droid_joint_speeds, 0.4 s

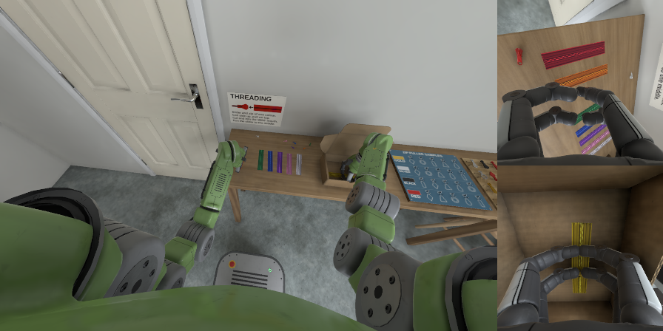R joints 24 30 33 25 146 106 -58, 586 -427 8, 0 0 -100, -100 0 0, 0, tips 18 -7 131, 18 5 132, -18 9 131, -18 -9 131. L joints -10 -9 37 82 148 96 -33, 586 120 55, 50 -4 -87, 84 -23 49, 0, tips 0 0 147, 18 -11 108, -18 -11 109, -18 11 109. Torso joints 714. Base. Camera 104 8 748, 54 7 -84, 13 -99 0

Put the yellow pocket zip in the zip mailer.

[0.00, 0.00, 0.00, 0.00, 0.00, 0.00, 0.00, 0.90, 0.000, -0.017, 0.004, 0.000, 0.024, 0.004, 0.000, 0.016, 0.004, 0.000, -0.015, 0.004, 0.00, 0.00, 0.00, 0.00, 0.00, 0.00, 0.00, 1.00, 0.000, 0.000, 0.000, 0.000, 0.000, 0.000, 0.000, 0.000, 0.000, 0.000, 0.000, 0.000, 0.000, 0.000, 0.000, 0.000]
